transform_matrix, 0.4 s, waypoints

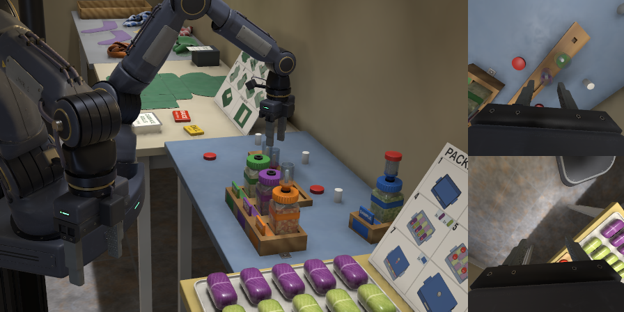R 353 -502 237, 0 0 -100, 24 97 0, 76. L 454 405 111, 0 0 -100, 38 92 0, 46. Base. Camera 727 -1217 742, -22 90 -39, 97 25 3
right matrix: -0.972 0.236 0.000 0.353 0.236 0.972 0.001 -0.502 0.000 0.001 -1.000 0.237; gripper: 0.076
left matrix: -0.924 0.383 0.002 0.454 0.383 0.924 0.000 0.405 -0.002 0.001 -1.000 0.111; gripper: 0.046
base: 0.000 0.000 0.000

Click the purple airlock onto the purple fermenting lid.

right matrix: -0.972 0.235 0.005 0.353 0.235 0.972 0.006 -0.502 -0.003 0.007 -1.000 0.237
left matrix: -0.924 0.382 0.002 0.454 0.382 0.924 0.002 0.407 -0.002 0.002 -1.000 0.105
